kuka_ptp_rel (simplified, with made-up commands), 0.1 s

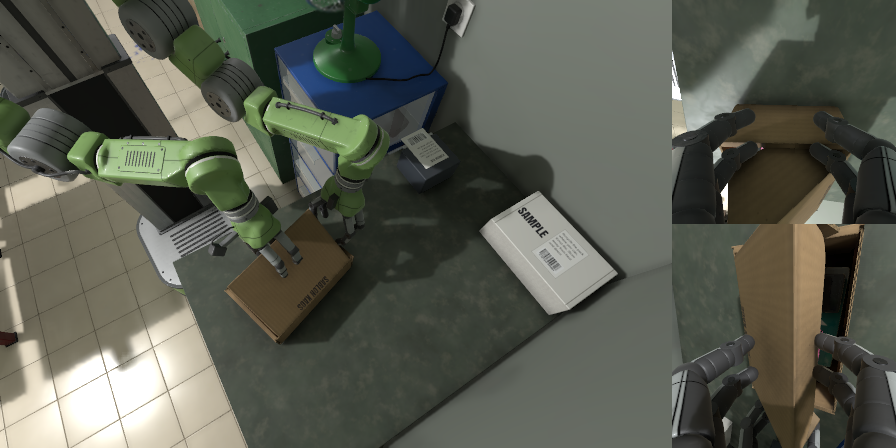R joints -41 26 31 49 22 -103 -121, 578 179 143, 38 9 -92, -90 -21 -39, 57, tips 18 -36 147, 18 37 146, -18 37 146, -18 -36 146. L joints 24 21 23 60 69 -135 -135, 562 327 84, 7 -30 -95, 97 23 0, 56, tips 18 36 147, 18 -36 147, -18 -35 147, -18 36 146. Torso joints 752. Base. Camera 821 136 799, -33 26 -91, 57 82 2

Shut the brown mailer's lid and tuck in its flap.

R: PTP_REL {A1 -0.15, A2 -1.04, A3 -0.08, A4 0.72, A5 -0.74, A6 0.97, A7 -0.22}
R: GRIP(54.6)
L: GRIP(56.3)
L: SET_ring({ring_x 0.0, ring_y 0.3, ring_z 1.0})
